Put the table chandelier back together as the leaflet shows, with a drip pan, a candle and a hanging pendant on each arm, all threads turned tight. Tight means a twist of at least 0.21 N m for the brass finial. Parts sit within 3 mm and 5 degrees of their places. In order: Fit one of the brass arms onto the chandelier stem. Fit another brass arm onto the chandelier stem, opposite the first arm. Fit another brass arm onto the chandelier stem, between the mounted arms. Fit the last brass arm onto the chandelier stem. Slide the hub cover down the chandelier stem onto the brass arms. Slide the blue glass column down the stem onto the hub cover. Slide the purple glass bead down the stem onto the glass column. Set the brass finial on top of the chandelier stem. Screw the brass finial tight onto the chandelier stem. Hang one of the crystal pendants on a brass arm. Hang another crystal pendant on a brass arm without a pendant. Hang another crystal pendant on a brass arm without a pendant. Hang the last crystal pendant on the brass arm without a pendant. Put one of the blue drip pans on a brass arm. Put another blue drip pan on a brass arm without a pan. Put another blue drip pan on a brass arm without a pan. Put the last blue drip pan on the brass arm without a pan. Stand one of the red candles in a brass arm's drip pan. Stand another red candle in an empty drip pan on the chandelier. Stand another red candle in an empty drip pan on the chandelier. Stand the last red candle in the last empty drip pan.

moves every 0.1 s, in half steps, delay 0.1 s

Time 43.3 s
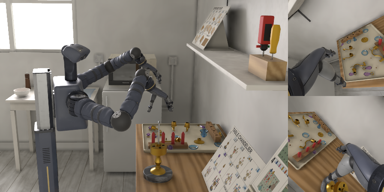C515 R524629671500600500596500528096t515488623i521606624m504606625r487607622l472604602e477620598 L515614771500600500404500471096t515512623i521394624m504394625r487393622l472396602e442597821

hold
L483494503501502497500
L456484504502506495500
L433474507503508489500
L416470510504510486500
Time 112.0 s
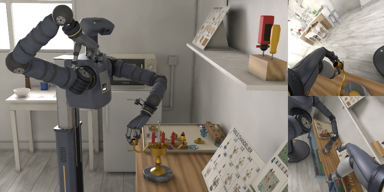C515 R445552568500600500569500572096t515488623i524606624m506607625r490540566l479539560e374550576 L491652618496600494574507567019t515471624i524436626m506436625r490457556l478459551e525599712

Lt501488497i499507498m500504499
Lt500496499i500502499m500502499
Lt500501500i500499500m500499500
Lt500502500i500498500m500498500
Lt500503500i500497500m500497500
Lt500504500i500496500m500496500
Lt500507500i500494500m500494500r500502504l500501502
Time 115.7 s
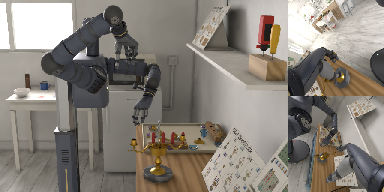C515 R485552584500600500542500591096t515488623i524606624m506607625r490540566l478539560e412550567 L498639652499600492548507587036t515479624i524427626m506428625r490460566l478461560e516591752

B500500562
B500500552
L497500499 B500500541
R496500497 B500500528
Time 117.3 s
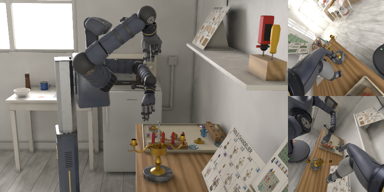C515 R506551600500600500522500598096t515488623i524606624m506607625r490540566l479539560e443550569 L507646686511599488522509597037t515479624i524427626m506427625r490460566l478461560e493593788

L509542607493488479500
L508542610493486479500t500501500i500499500
L508544610494486481500
L510544609496486480500m500499500
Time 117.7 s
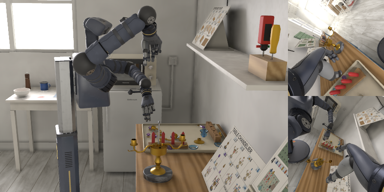C515 R506551600500600500522500598096t515488623i524606624m506607625r490540566l479539560e443550569 L510655709528595484514512598037t515479624i524427626m506427625r490460566l478461560e476598810

L510544609495486478500e401510561
L510546609495488478500e402502554
L512546608497488479500
L512544608497486479500t500501500
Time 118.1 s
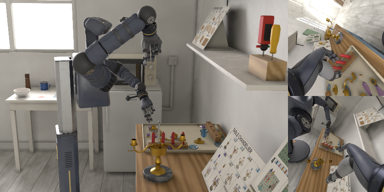C515 R506552600500600500522500598096t515488623i524606624m506607625r490540566l479539560e443550569 L513665733544588484506515599039t515480624i524426626m506426626r490460566l478461560e454600825

L512544608497486479500
L513546610499486478500i500499500m500499500
L512546608499486478500
L510544604499488478500
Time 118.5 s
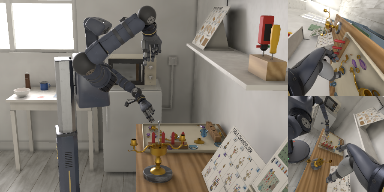C515 R506551600500600500522500598096t515488623i524606624m506607625r490540566l479539560e443550569 L517675760561578488497517598040t515481624i524426626m506425626r490460566l478461560e429608830

L507544592500488479500
L506544577500490484500
L505542545501494490500
L503536517502498495500
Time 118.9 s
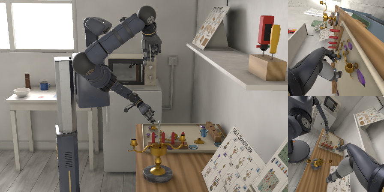C515 R506551600500600500522500598096t515488623i524606624m506607625r490540566l479539560e443550569 L518683777570571492492519598040t515481624i524425626m506425626r490460566l478461560e419615828

L502520503
hold
hold
hold
hold
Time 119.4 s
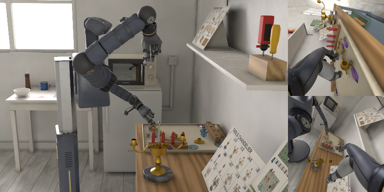C515 R506552600500600500522500598096t515488623i524606624m506607625r490540566l479539560e443550569 L519687777571570493492518598040t515481624i524425626m506425626r490460566l478461560e418619826

L499518498501498502500e498516492
L500536496500498504500e498530485
L498536497e500528484
L500526500
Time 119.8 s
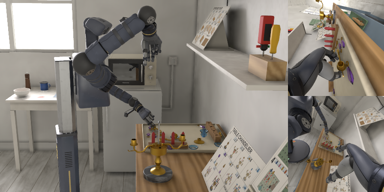C515 R506551600500600500522500598096t515488623i524606624m506607625r490540566l479539560e443550569 L519692777570571493491518598040t515481624i524425626m506425626r490460566l478461560e418623824

L500514500
hold
L499500498
Lt500496500i500506500m500505500
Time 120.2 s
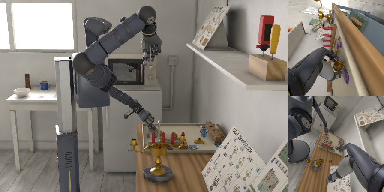C515 R506552600500600500522500598096t515488623i524606624m506607625r490540566l479539560e442550569 L518694777570571494491518598040t515481624i524425626m506425626r490460566l478461560e418625823

L500500500t500488500i500513500m500513500
Lt500497499i499504499m500502499
Lt501485497i499508498m500507498r500500498l500499498
Lt501496499i499505499m500504499r500500499l500500499
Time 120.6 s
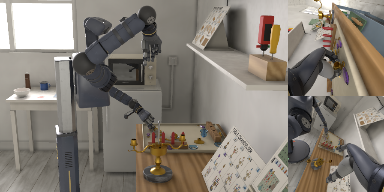C515 R506551600500600500522500598096t515488623i524606624m506607625r490540566l479539560e443550569 L518694777570571494491518598026t515474624i524434625m506432625r490460566l478461560e418625823

Lt501492499i500507499m500507499r500500498l501500498
Li499507499r500500498l501500498
Lt500490498m500506498r500500497
Lt501488497i499507498m500506498r500500497l500499498
Lt501487497m500507498l500499498
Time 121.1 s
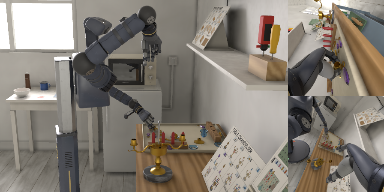C515 R506552600500600500522500598096t515488623i524606624m506607625r490540566l479539560e443550569 L518694777570571493491518598022t515473624i524437626m506434625r490460563l479461557e418625823

Lt501486496i499509497r500500497l500499498
Lt502485496m499506498l500499498
Lt502484495i499510497m499507497r500499498l500499498
Lt502483495r500499498l500499498
L501500502t502482494i498510497m500508497r500499498
Lt502481494i498511497r500499498l500500498
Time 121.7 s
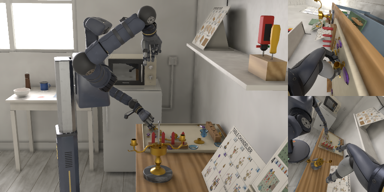C515 R506551600500600500522500598096t515488623i524606624m506607625r490540566l479539560e443550569 L518694777570571494491518598019t515471624i525437625m506436625r490459559l478459553e418625823

Lt502480493m500509497r500499498
Lt502479493i498512496
hold
L502498499501500506500t502480494r500499499l500499499
L504490500502498515500t502481494m500508497
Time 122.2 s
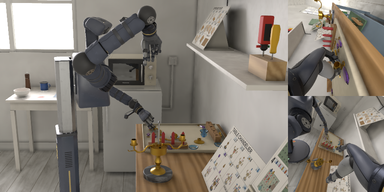C515 R506551600500600500522500598096t515488623i524606624m506607625r490540566l479539560e443550569 L519694777570572494491518598019t515471624i524438625m506436625r490458557l478459551e418625823

L508484498501498522500
L511480499502498529500t502482495i498510497m500507498
L512478498502498533500
L512478498501498534500
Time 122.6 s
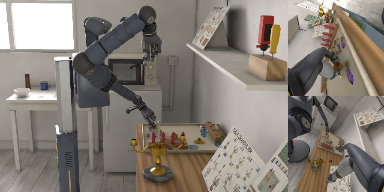C515 R506551600500600500522500598096t515488623i524606624m506607625r490540566l479539560e443550569 L520691777555583496486514598019t515471624i524438626m506436625r490457556l478458551e425618826

L514480497501498534500t502483495
L517480497502498533500t502484495m500506498
L518482499503498535500t502485496i498509497e555476497
L517484497503498535500t501486496e560478492
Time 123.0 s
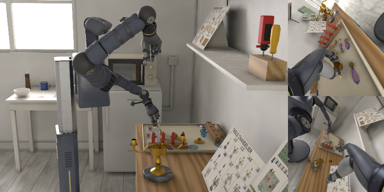C515 R506551600500600500522500598096t515488623i524606624m506607625r490540566l478539560e443550569 L523687777529596498482508598020t516472624i524437626m507436625r490457556l478458551e440611827

L520484498502498533500
L521484497502498533500m500505498
L521486497502496533500
L523488496502496533500t501484495
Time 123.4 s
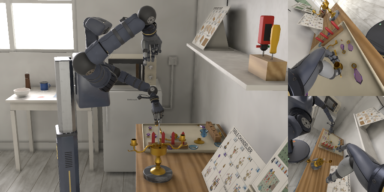C515 R506551600500600500522500598096t515488623i524606624m506607625r490540566l479539560e443550569 L526684776507600500479502598020t516472624i524438625m507436625r490457556l478458551e449609825

L523490496502498533500
L524492498502498533500
L524494498502498533500
L524494498502498533500t502482495i498510497m499506498
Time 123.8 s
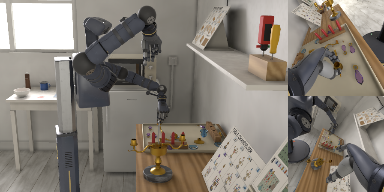C515 R506551600500600500522500598096t515488623i524606624m506607625r490540566l479539560e443550569 L530682776479598501477494597020t515472624i524438625m507436625r490457556l478458551e466608815

L524494498502498533500
L524492498503498530500
L517484497503500521500
L509472500501500511500
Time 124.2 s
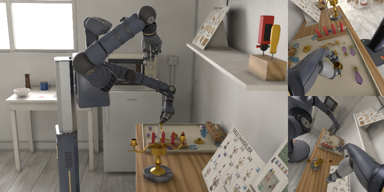C515 R507552600500600500522500598096t515488623i524606624m506607625r490540566l479539560e442550569 L534680775458591502478488597019t516471624i524437626m506436625r490457556l478458551e479609803

L503472501t501484495
hold
L498496501t501485496
hold
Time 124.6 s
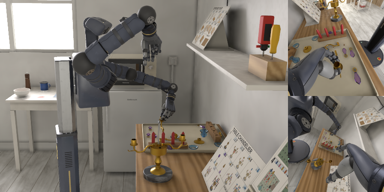C515 R506551600500600500522500598096t515488623i524606624m506607625r490540566l479539560e443550569 L534676775457590502478487597019t515471624i524437626m506436625r490457556l478458551e479607803

hold
L499478498e499484510
L500454496e494470517
L497428481e495462524
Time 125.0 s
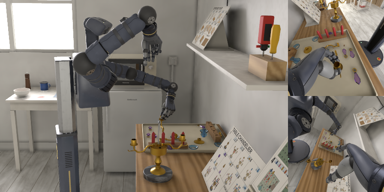C515 R507552600500600500522500598096t515488623i524606624m506607625r490540566l479539560e443550569 L535673775457590502478487597020t515471624i524437626m506436625r490457556l478458551e479606804

L493414458e489458525
L487424427498496501500e490468519
L482444398497494499500e496482509
L482462384497496499500e505488497
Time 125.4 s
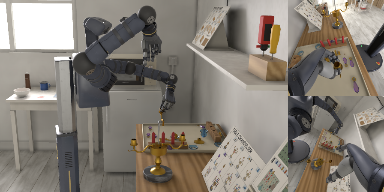C515 R506551600500600500522500598096t515488623i524606624m506607625r490540566l479539560e443550569 L532657763457590501476487596020t515471624i524437626m506436625r490457556l478458551e477598809

L481470380497496499500e512488489
L480474378497494499500e521494479
L478472377496494497500e523494476
L479472379496494497500e528492468
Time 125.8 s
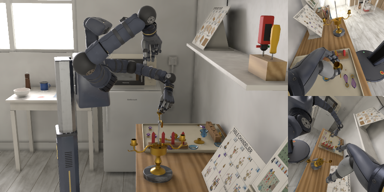C515 R506551600500600500522500598096t515488623i524606624m506607625r490540566l479539560e443550569 L528651736458591499473489596020t515471624i524437626m506436625r490457556l478458551e480595807

L479472379495494498500e533490461
L479474379e537488452
L479474379497496499500e540486444
L480472378496494497500e538484440
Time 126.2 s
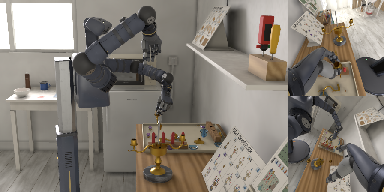C515 R506551600500600500522500598096t515488623i524606624m506607625r490540566l479539560e443550569 L523645709459591496470491595020t515471624i524437626m506436625r490457556l478458551e487593798

L479474379496494497500e537484434
L479472379496494497500e535480428
L479472379496494497500e533478423
L481474383
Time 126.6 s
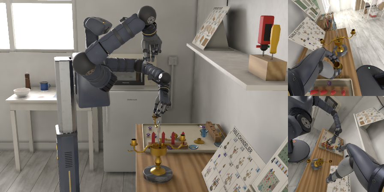C515 R506552600500600500522500598096t515488623i524606624m506607625r490540566l479539560e443550569 L519639682460591492466493594020t515471624i524437626m506436625r490457556l478458551e496589783

L481476387499496498500e521502415
L481490401498494497500
L486504421
L494522456497498499500
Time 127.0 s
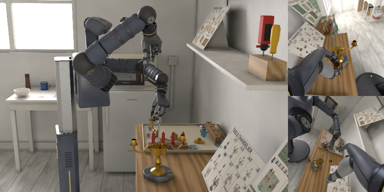C515 R506552600500600500522500598096t515488623i524606624m506607625r490540566l479539560e443550569 L515636658462592490463494593020t515471624i524437626m506436625r490457556l478458551e501588764

L496530484497498499500e499528487
L499522498e497526499
Le498512501
hold
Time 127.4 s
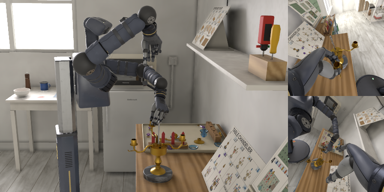C515 R506551600500600500522500598096t515488623i524606624m506607625r490540566l479539560e443550569 L514641654462592489462495592020t515471624i524437626m506436625r490457556l478458551e501592758

hold
hold
hold
hold
L497504504
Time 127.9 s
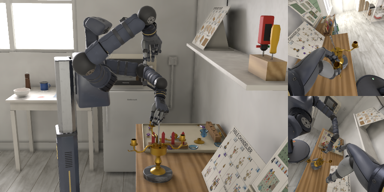C515 R506552600500600500522500598096t515488623i524606624m506607625r490540566l479539560e442550569 L514641654462592489462495592020t515471624i524437626m506436625r490457556l478458551e501592759

L497510504499498498500
L499508503
hold
L498504501
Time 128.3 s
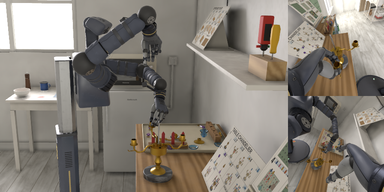C515 R506552600500600500522500598096t515488623i524606624m506607625r490540566l479539560e442550569 L514642654463592488461496592020t515471624i524437626m506436625r490457556l478458551e501593759

L498510501e498516501
L500512500e497522499
L501510502e497520499
Le497514499
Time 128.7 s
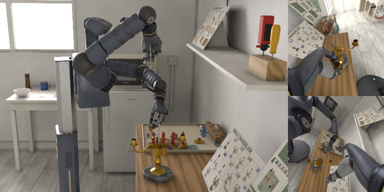C515 R506552600500600500522500598096t515488623i524606624m506607625r490540566l479539560e443550569 L514644655463592488461496592020t515471624i524437626m506436625r490457556l478458551e501596759

hold
hold
Lt501486496m501505498
L500502500
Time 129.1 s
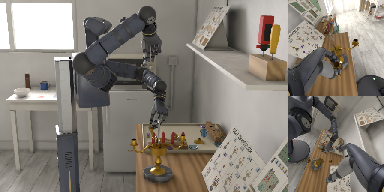C515 R506552600500600500522500598096t515488623i524606624m506607625r490540566l479539560e443550569 L514645655463592488461496592020t515471624i524437626m506436625r490457556l478458551e500598759

L499514503
L497528504
L496530505
L497526506e495524503
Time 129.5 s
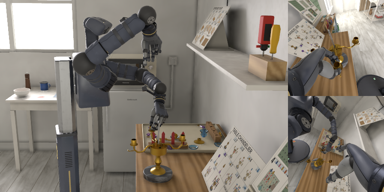C515 R506552600500600500522500598096t515488623i524606624m506607625r490540566l479539560e443550569 L514649655463592488461496592020t515472624i524437626m507436625r490457556l478458551e500600760

L498514505e497518502
L499504503t502485496
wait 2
Lt501492498i499505499m500503499
Lt500499500i500500501m500500501
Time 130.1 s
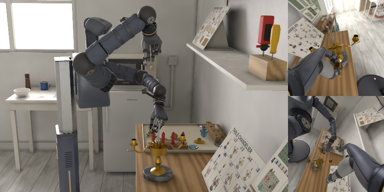C515 R506552600500600500522500598096t515488623i524606624m506607625r490540566l479539560e443550569 L514652655463592488461496592020t515472624i524437626m507436625r490457556l478458551e499603760

Lt500501500i500498500m500498500
Lt500503500i500497500m500497500
Lt500504499i500496499m500496499
Lt500507500i500491500m500493500r500501502l500501501
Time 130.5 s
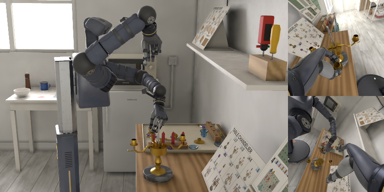C515 R506552600500600500522500598096t515488623i524606624m506607625r490540566l479539560e443550569 L514652656463592488461496592025t514474624i524435626m507433625r490457556l478458551e499603760

Lt500504500i500493499m500495500r500500504l501503503
L500500500r500501503l501502504
Lm499500500r500502506l501502506
Lt501500500
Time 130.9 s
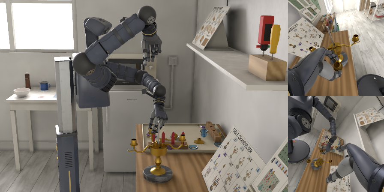C515 R506552600500600500522500598096t515488623i524606624m506607625r490540566l478539560e443550569 L514652656463592488461496592036t514479624i524427625m507427625r490458560l478460554e499603760

Li500501500r499500504
Lr500500502l500500502
Lr500500502
Ll500500502
hold
L500490500r500500501
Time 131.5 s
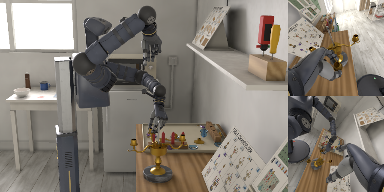C515 R506552600500600500522500598096t515488623i524606624m506607625r490540566l479539560e443550569 L514652656463592488461496592036t515479624i524428625m506428625r490459565l478461559e499603760

L500470500
L504460511500494500500
L512466530498488501500
L521486555495480503500
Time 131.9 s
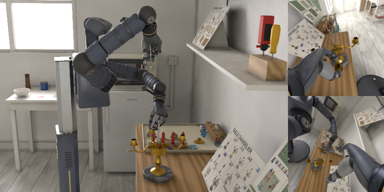C515 R506552600500600500522500598096t515488623i524606624m506607625r490540566l479539560e443550569 L514647656463592488459496591036t515479624i524428625m506428625r490459566l478461560e500600761

L533514580493472504500
L539536595490464503500
L541544603490462503500e459522598
L540546606490460503500
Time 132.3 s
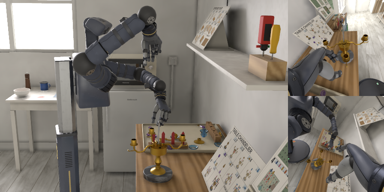C515 R506552600500600500522500598096t515488623i524606624m506607625r490540566l479539560e443550569 L522650674466590473438500578036t515479624i524428625m506428625r490459566l478461560e493603784

L539546604489460501500
L539546604489460501500
L541544603491460500500
L541546603490460499500
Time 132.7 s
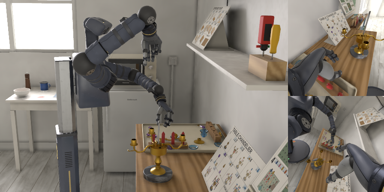C515 R506552600500600500522500598096t515488623i524606624m506607625r490540566l479539560e443550569 L530658694474587459419504559036t515479624i524428625m506428625r490459566l478461560e483608798

L539546604490460499500e440524552
L539546604492460498500e442522544
L539546604491460496500
L538546602491460496500
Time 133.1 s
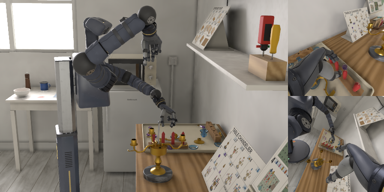C515 R506551600500600500522500598096t515488623i524606624m506607625r490540566l479539560e443550569 L540668717490584447405508531036t515479624i524428625m506428625r490459566l478461560e470614809

L540546601493460495500
L538544593493464495500
L531544581494468494500
L523542558495476496500
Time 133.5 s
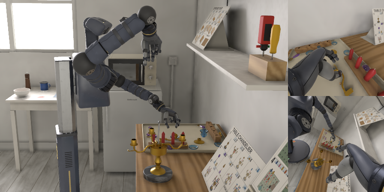C515 R506551600500600500522500598096t515488623i524606624m506607625r490540566l479539560e443550569 L549678739509580441401513502036t515479624i524428625m506428625r490459566l478461560e458622813

L512540530498486497500
L505528509
hold
L500502500
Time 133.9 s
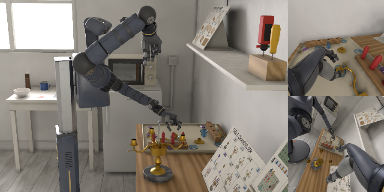C515 R506551600500600500522500598096t515488623i524606624m506607625r490540566l478539560e443550569 L553686747518579441402515489036t515479624i524428625m506428625r490459566l478461560e454629811

hold
hold
hold
L499520498
L499536498498500501500
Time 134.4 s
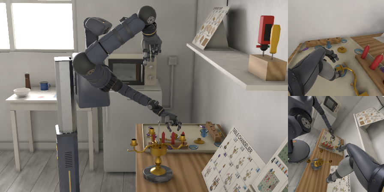C515 R506551600500600500522500598096t515488623i524606624m506607625r490540566l479539560e443550569 L553687747519579441402515489036t515479624i524428625m506428625r490459566l478461560e454629811

L498536501
L501526502
L500516500
hold
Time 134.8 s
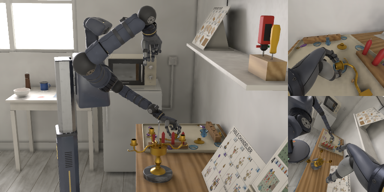C515 R506551600500600500522500598096t515488623i524606624m506607625r490540566l479539560e443550569 L553694747518578441402515489036t515479624i524428625m506428625r490459566l478461560e455630809

hold
Lt500496500i500503500m500504500
Lt500492500i500507500m500507500
Lt501487497i499505499m500506498r500500499l501500499
Lt502474492i498512497m500512495r500500497l501500497
